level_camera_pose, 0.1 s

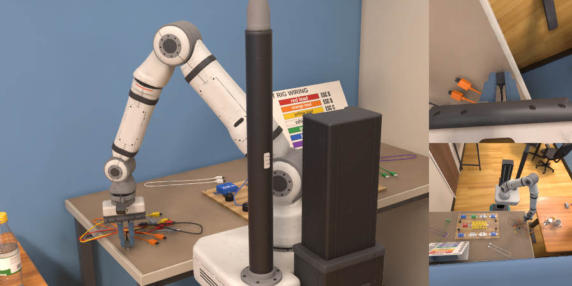R -266 729 1476, 0 100 6, -98 1 -18, 14. Base. Camera 1576, -1 29 96, 100 3 0
R433682619500600506402501482014 B500500500

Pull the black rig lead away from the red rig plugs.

R433683618488599503402489482000
